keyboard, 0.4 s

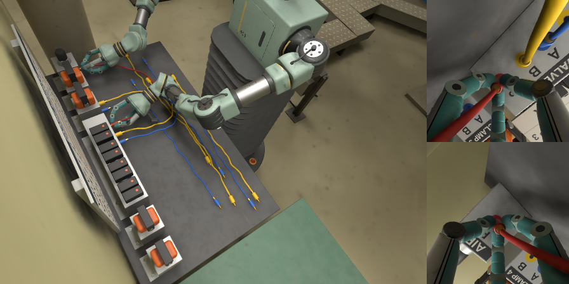R -410 910 808, -85 34 -40, 50 29 -82, 10, tips 0 -12 147, 12 7 146, -11 7 147. L -240 911 545, -71 34 -61, 54 -29 -79, 9, tips 0 11 146, 10 -6 146, -13 -7 146. Base. Camera 962, 13 87 47, 99 -15 0

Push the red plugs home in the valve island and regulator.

R> a9 r1 s7 z9 thumb 0 6 -5 index -7 -4 -8 middle 7 -4 -8 L> a10 r1 s7 z9 thumb 0 -2 -1 index -2 1 -2 middle 2 1 -2
